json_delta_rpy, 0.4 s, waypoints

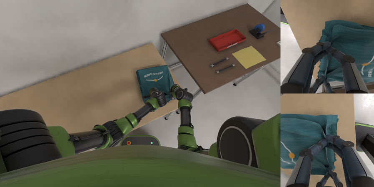R 482 -245 112, 15 4 -99, -96 -23 -16, 0, tips 0 -7 147, 12 5 148, -12 5 147. L 448 -95 111, 8 2 -100, 97 23 8, 0, tips 0 5 145, 12 -1 147, -12 -1 147. Base. Head 0 66. Camera 92 -1 1020, 40 0 -91, 0 -100 0

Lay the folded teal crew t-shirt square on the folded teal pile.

{"right": {"position": {"x": -3.1, "y": 0.2, "z": 0.8}, "rotation": {"roll": 0.2, "pitch": -0.5, "yaw": 0.0}, "thumb": {"thumb_x": 0.0, "thumb_y": 14.1, "thumb_z": -6.7}, "index": {"index_x": 0.0, "index_y": -11.9, "index_z": -5.6}, "middle": {"middle_x": 0.0, "middle_y": -9.0, "middle_z": -4.2}}, "left": {"position": {"x": -3.0, "y": -0.6, "z": 1.4}, "rotation": {"roll": 0.5, "pitch": -0.9, "yaw": 0.0}, "thumb": {"thumb_x": 0.0, "thumb_y": -11.0, "thumb_z": -5.3}, "index": {"index_x": 0.0, "index_y": 9.4, "index_z": -4.4}, "middle": {"middle_x": 0.0, "middle_y": 9.5, "middle_z": -4.6}}, "base": {"forward": -0.1, "left": 0.1, "turn_left": 0.0}, "head": {"pan": 0.4, "tilt": 0.1}}
